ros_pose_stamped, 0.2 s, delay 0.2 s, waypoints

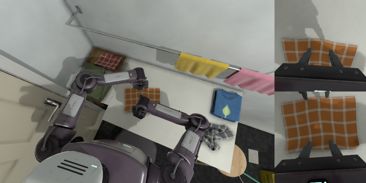R 389 -35 59, 34 7 -94, 21 -98 0, 53. L 538 -3 59, 8 1 -100, 21 -98 0, 55. Base. Camera 215 -129 988, 29 16 -94, 23 -97 -9
right_pose: {position: {x: 0.3888, y: -0.0354, z: 0.0592}, orientation: {x: -0.978, y: -0.104, z: -0.178, w: 0.019}}
right_gripper: {position: 0.0533}
left_pose: {position: {x: 0.5381, y: -0.0028, z: 0.0586}, orientation: {x: -0.993, y: -0.107, z: -0.038, w: 0.003}}
left_gripper: {position: 0.0548}
base: {forward: 0.0000, left: 0.0000, turn_left: 0.000}

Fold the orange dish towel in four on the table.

right_pose: {position: {x: 0.3877, y: -0.0356, z: 0.0524}, orientation: {x: -0.978, y: -0.108, z: -0.178, w: 0.019}}
left_pose: {position: {x: 0.5372, y: -0.0031, z: 0.0518}, orientation: {x: -0.993, y: -0.113, z: -0.042, w: 0.004}}
base: {forward: -0.0001, left: -0.0002, turn_left: -0.001}
